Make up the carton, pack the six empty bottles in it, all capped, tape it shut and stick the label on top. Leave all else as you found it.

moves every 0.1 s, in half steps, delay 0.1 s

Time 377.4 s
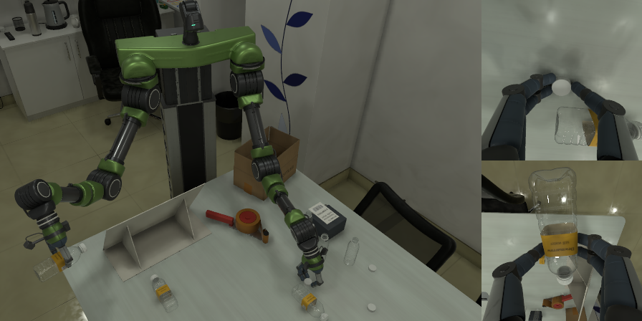C539 R368767453500600500430500571040t500470645i512528646m488528646e380760533 L575842491500600500564500423025t500524646i512484647m488478647e533779585

Lt500496499i500502499m500503499
Lt500492498i500504498m500506498
L500492502
L502478502t500492498i500505498m500506499
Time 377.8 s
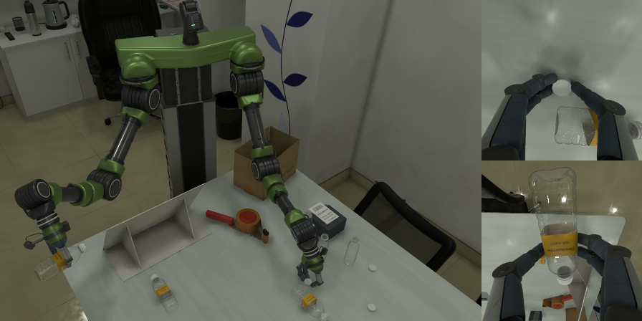C539 R368767453500600500430500571040t500470645i512528646m488528646e380760533 L575842491500600500564500423022t500522645i512485647m488480646e533779585

L502456502500498500500t500492497i500507497m500507498
L500430502t500490497i500508497m500508498
L519412506502486502500
L552406515506466503500t500491497m500509497
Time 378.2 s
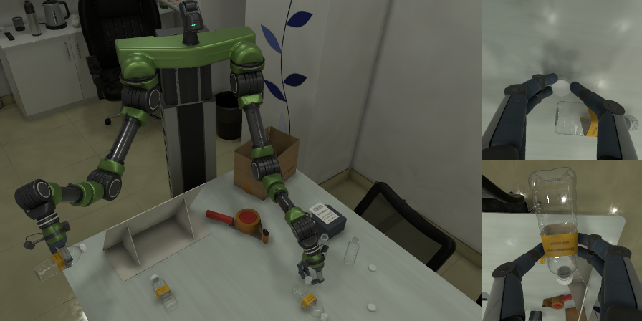C539 R368767453500600500430500571040t500470645i512528646m488528646e380760533 L576835491500600500564500423021t500521645i512485646m488480646e533779585

L587408526511442505500
L608416536511426507500
L615418544509420505500
L613420550506416503500
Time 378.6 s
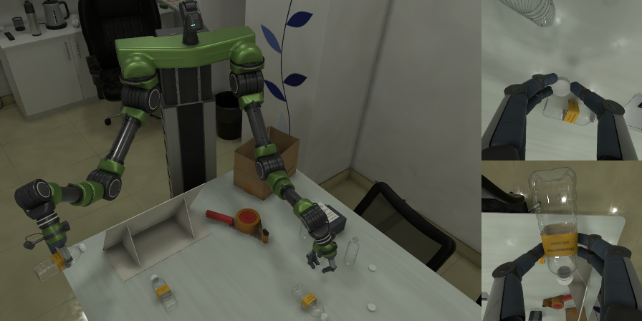C539 R368767453500600500430500571040t500470645i512528646m488528646e380760533 L588821494496600504584505447021t500521645i512485646m488480646e541771580

L611416552504416502500
L609414554502416500500t500490497i500509497m500510497
L605414554502416496500t500488496m500511497
L604414557501416492500t500491497i500507497m500509497
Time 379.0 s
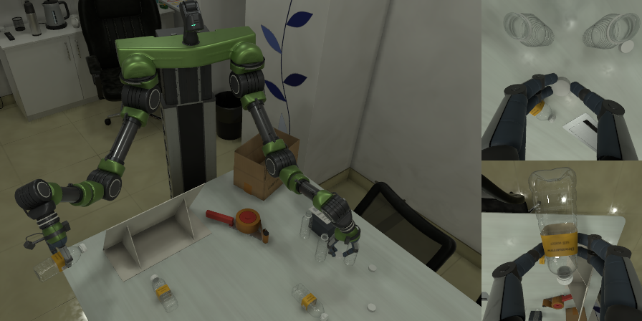C539 R368767453500600500430500571040t500470645i512528646m488528646e379760533 L606808502493600503599507491021t500521645i512486646m488480646e551761576

L602414559501414490500
L600412561499416488500
L581426553499430488500
L551452535499456492500
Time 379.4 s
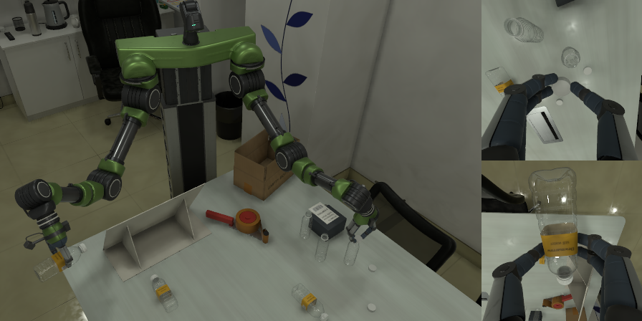C539 R368767453500600500430500571040t500470645i512528646m488528646e379760533 L623794511497600501593502537021t500521645i512486646m488480646e560750574

Li500507498
L507492507500494498500
L500498504
hold
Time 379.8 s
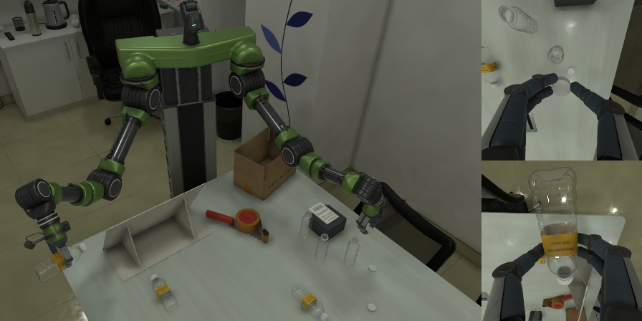C539 R368767453500600500430500571040t500470645i512528646m488528646e379760533 L628790514500600500587500550021t500521645i512485646m488480646e562748574

L496502504
L489516511491500495500
L478534520481500490500
L466548527472500484500
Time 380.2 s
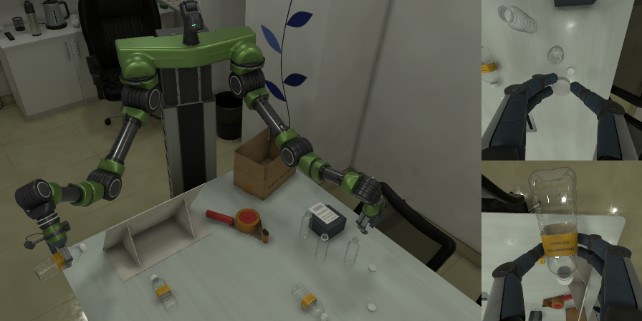C539 R368767453500600500430500571040t500470645i512528646m488528646e379760533 L627791514501600498587500550021t500521645i512486646m488480646e560754577

L463552532470500483500
L461552532470500483500
L465552529470500483500
L474546521479500488500
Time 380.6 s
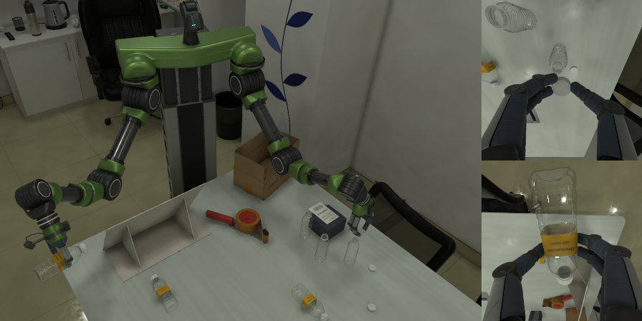C539 R368767453500600500430500571040t500470645i512528646m488528646e379760533 L621801519512597480587500550021t500521645i512485646m488480646e551773588

L485538513
L494526505
L500518502
L502510500
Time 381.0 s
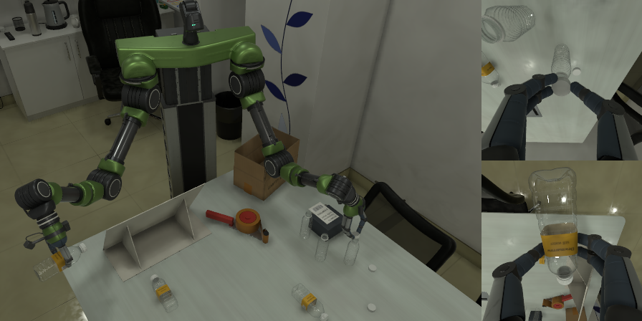C539 R368767453500600500430500571040t500470645i512528646m488528646e380760533 L619806520515596475587500550021t500521645i512485646m488480646e547779592

L504502498
L504500496
L506498495502500502500
L505500493513500509500
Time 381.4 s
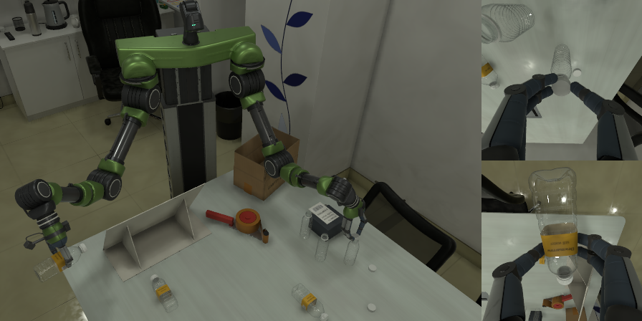C539 R368767453500600500430500571040t500470645i512528646m488528646e380760533 L619806519515596475587500550021t500521645i512485646m488480646e548778592

L507502493528500518500
L507502491538500523500
L505502491542500524500
L502502498532500517500
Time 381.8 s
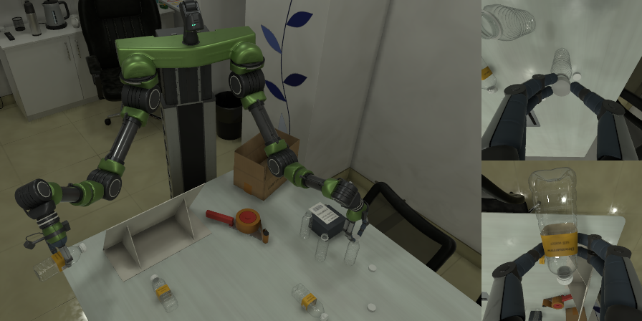C539 R368767453500600500430500571040t500470645i512528646m488528646e380760533 L620807518504600493587500550021t500521645i512486646m488480646e553767583

L498500502
L497502508
L499502506
hold
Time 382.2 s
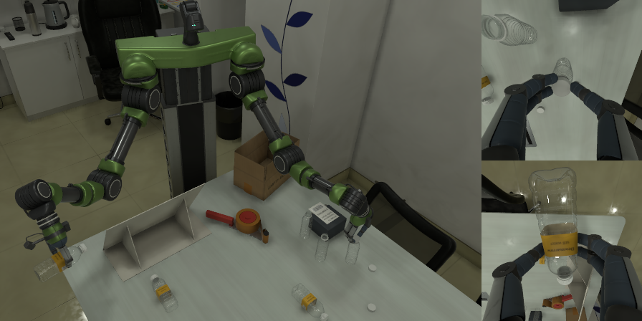C539 R368767453500600500430500571040t500470645i512528646m488528646e379760533 L620808518500600500587499550021t500521645i512486646m488480646e555762580

hold
hold
L500504504500544502500i500508497m500510497
L502506504500590502500t500489497i500509497m500511497
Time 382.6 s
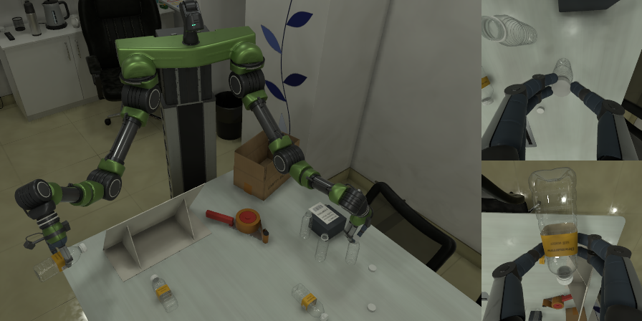C539 R368767453500600500430500571040t500470645i512528646m488528646e380760533 L620808518500600500588500547021t500521645i512486646m488480646e555763580

L505506506500628502500t500488496i500510496m500512496
L504506504498634500500t500487496
L504506504498600498500
L504504504m500512496
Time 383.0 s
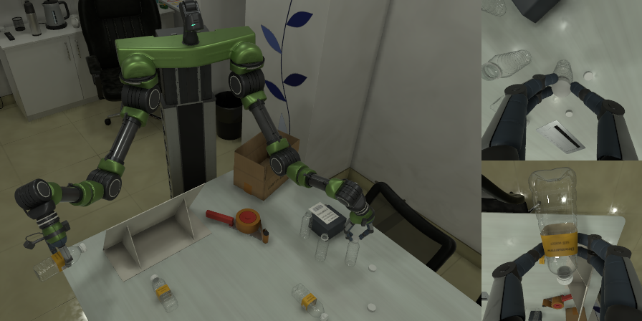C539 R368767454500600500430500571040t500470645i512528646m488528646e380760533 L620808518499600500598501482020t500521645i512486646m488481646e553772588

L502496502
L500482502500508500500
L500460502
L500442502t500489497i500507498m500510497
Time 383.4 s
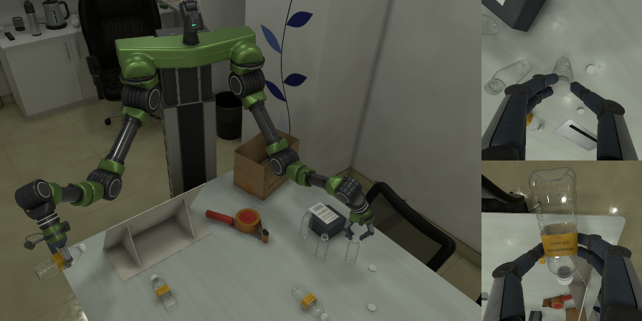C539 R368767453500600500430500571040t500470645i512528646m488528646e380760533 L621806518500600500596500472020t500521645i512487646m488481646e553773589

L500448504t500491497i500506498m500509497
hold
hold
hold
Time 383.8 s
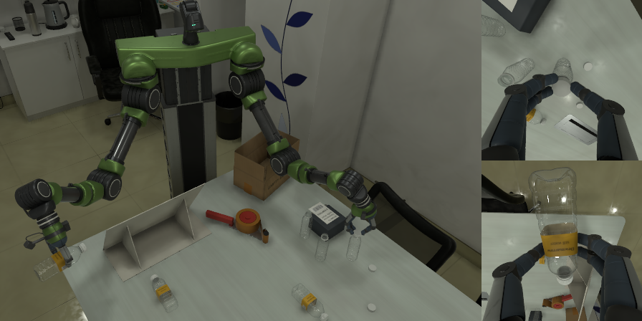C539 R368767453500600500430500571040t500470645i512528646m488528646e380760533 L621800518500600500596500472021t500521645i512486646m488480646e554772588

hold
L500498502
R500492504e502492498 L498492502e500490498
R500480504e502480498 L498480502e500480498
R500466502e502466498 L500466502e500464498
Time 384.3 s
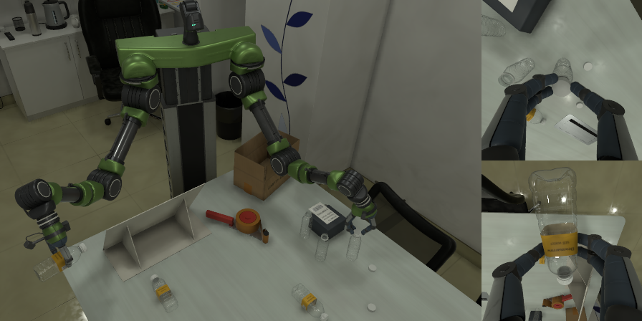C539 R368766453500600500430500571040t500470645i512528646m488528646e380759533 L621799518500600500596500472021t500521645i512486646m488480646e554771588

R500450502e502452498 L500452502e502452496
R500436502e499442494 L500438502e504442496
R500434504e499438494 L500434504e504440496
R500436504e502440496 L500438502e502440496
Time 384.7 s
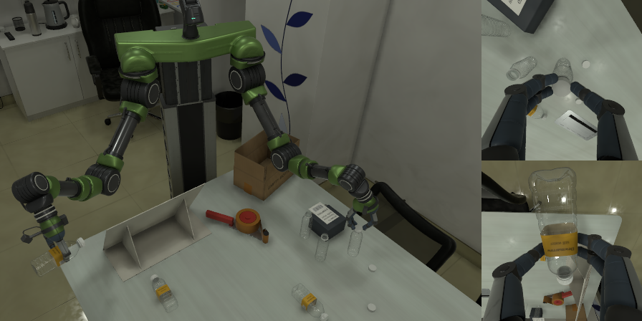C539 R368756453500600500430500571040t500470645i512528646m488528646e379751533 L621789518500600500596500472021t500521645i512486646m488480646e554763588

R500440502e502442498 L500442502e502442498
R500442502e502442498 L500444502e502442496
R500442502e502442498 L500442502e502442498
R500444502e502444498 L500444502e502442498
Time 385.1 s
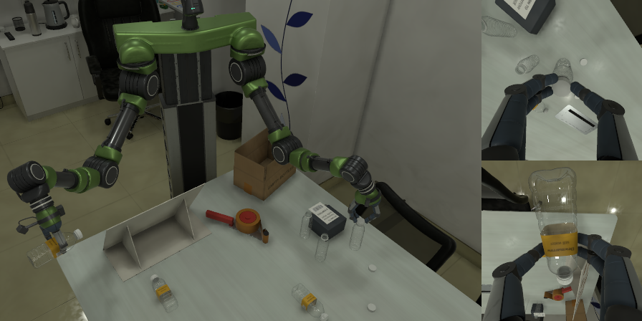C539 R368748453500600500430500571040t500470645i512528646m488528646e379742532 L621781518500600500596500472021t500521645i512486646m488480646e554754588

R500444504e502444498 L500444504e502442498
R500444504e502444498 L500444504e502442498
R500444504e502444498 L500444504e502442498
R500446502e502444498 L500446502e502442498
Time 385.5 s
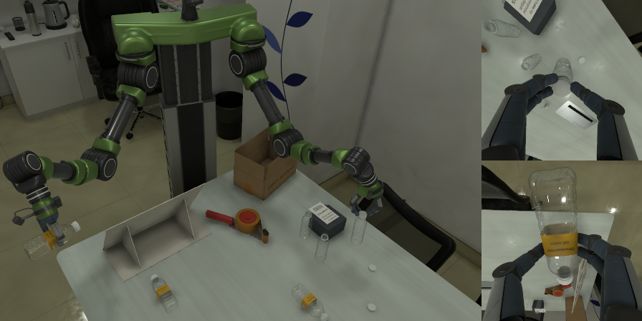C539 R368739453500600500430500571040t500470645i512528646m488528646e379733533 L621772518500600500596500472021t500521645i512486646m488480646e554745588

R500444502e502444498 L500446502e502442498
R500444502e502444498 L500446502e502442498
R502442504e502444498 L500444502e502442498
R502446504e502444500 L500446502e500444498
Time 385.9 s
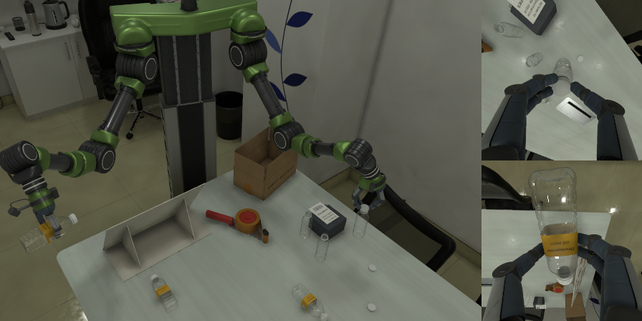C539 R368729453500600500430500571040t500470645i512528646m488528646e379724532 L621762518500600500596500472021t500521645i512486646m488480646e554736588

R500454504e504448502 L500454504e500444500
R500468502e504460502 L500468504e498456500
hold
hold
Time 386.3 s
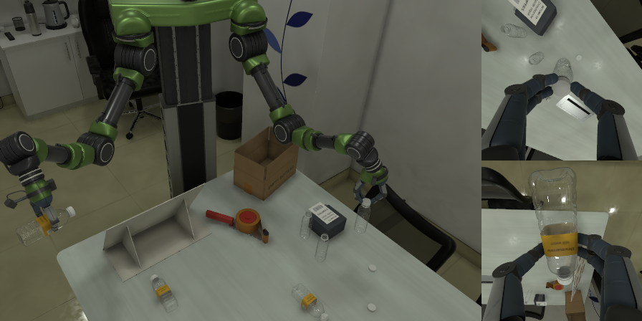C539 R368725453500600500430500571040t500470645i512528646m488528646e380718533 L621757518500600500596500472021t500521645i512486646m488480646e554729588

hold
hold
B500500501
B499500507
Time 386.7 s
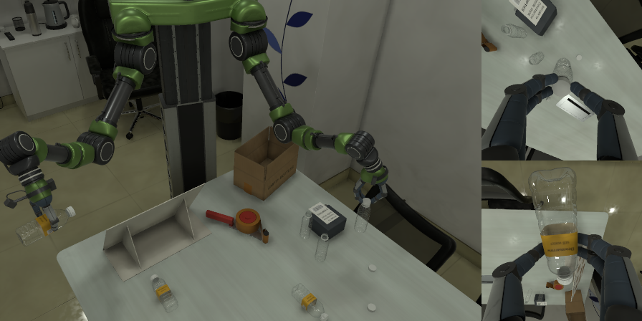C539 R368725453500600500429500571040t500470645i512528646m488528646e380718533 L621757518500600500596500472021t500521645i512486646m488480646e554729588

B497500516
B496501526
B494501535
B493501545
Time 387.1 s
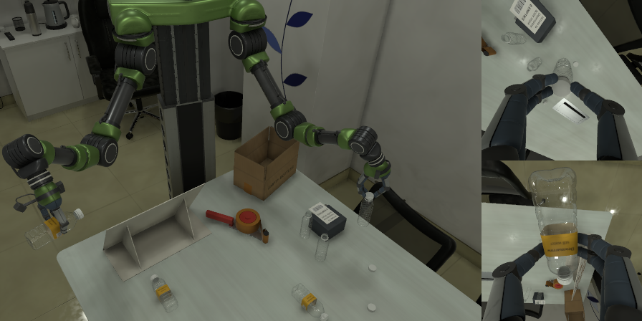C539 R380725449500600500425500566040t500470645i512528646m488528646e387718530 L628757531500600500598500478021t500521645i512486646m488480646e557729597

L502500504 B492501553
B491502560
B489502567
B488501573
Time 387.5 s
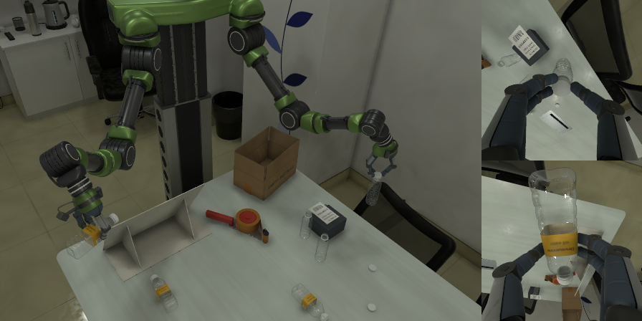C539 R413725444500600500415500552040t500470645i512528646m488528646e406718524 L644757566500600500600500495021t500521645i512486646m488480646e562729619

B488501578
R499496506 B487502581
B487502584
B486501585
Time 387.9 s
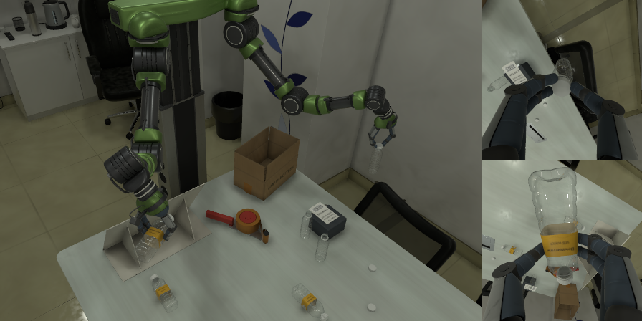C539 R459725446500600500405500532040t500470645i512528646m488528646e433718522 L655757617500600500598500518021t500521645i512486646m488480646e564729650

B487501586
B487502585
B487502583
B487502579
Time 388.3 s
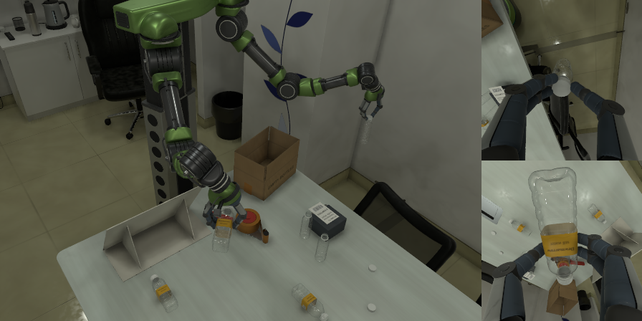C539 R505725459500600500400500508040t500470645i512528646m488528646e462718526 L654757673500600500591500541021t500521645i512486646m488480646e558729682

B488501575
B489501570
B490501564
B491501556
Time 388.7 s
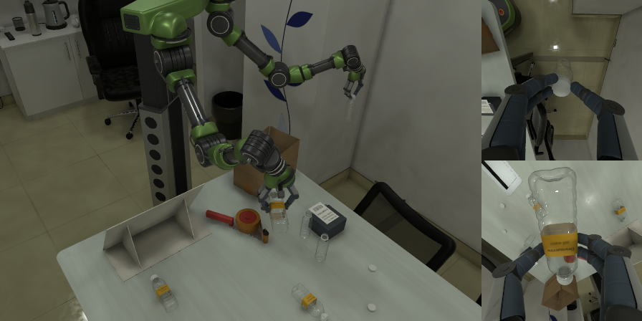C539 R541724478500600500401500487040t500470645i512528646m488528646e485718535 L643757718500600500581500559021t500521645i512486646m488480646e546729707

B493501548
B494501539
B495501530
B497501521
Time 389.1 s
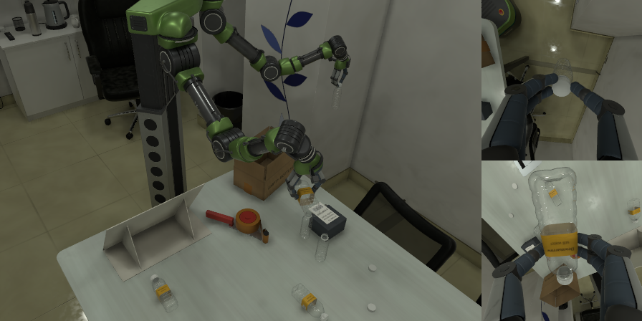C539 R560724493500600500403500475040t500470645i512528646m488528646e497718543 L632757744500600500573500569021t500521645i512486646m488480646e538729721

B499500511
hold
hold
hold
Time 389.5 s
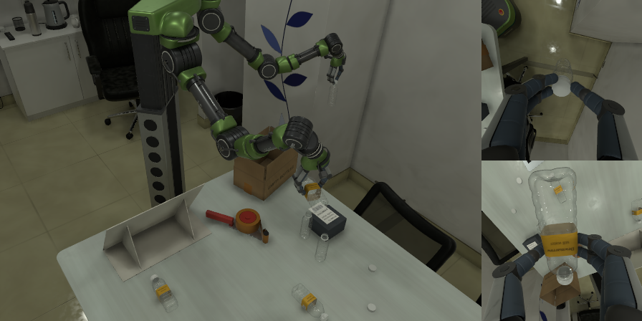C539 R562724494500600500404500474040t500470645i512528646m488528646e499718544 L630757746500600500572500570021t500521645i512486646m488480646e536729723

hold
hold
hold
hold
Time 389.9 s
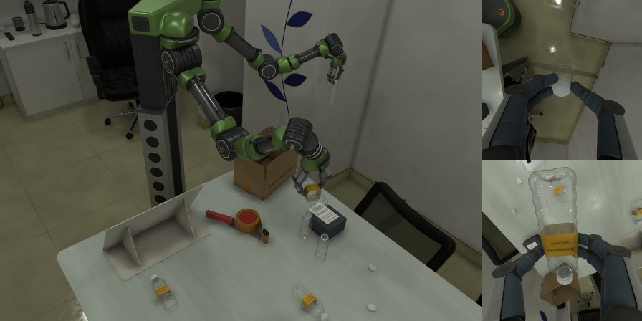C539 R562724494500600500404500474040t500470645i512528646m488528646e499718544 L630757746500600500572500570021t500521645i512486646m488480646e536729722

hold
R497502508
R492520547498502498500
R487542594498504496500
R482558632495504494500
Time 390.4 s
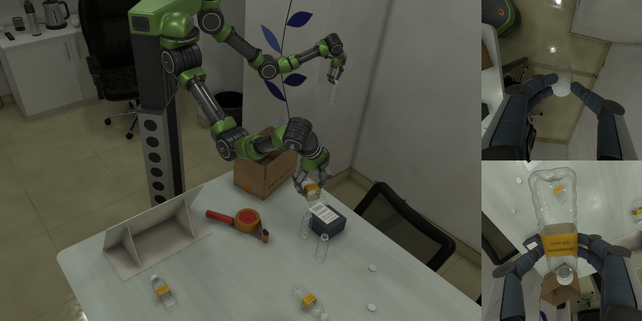C539 R562727500501600499403500474040t500470645i512528646m488528646e497723548 L630757746500600500572500570021t500521645i512486646m488480646e536729722

R478562649493502495500
R474560655494500497500
R470560655494498499500
R468560656496494500500
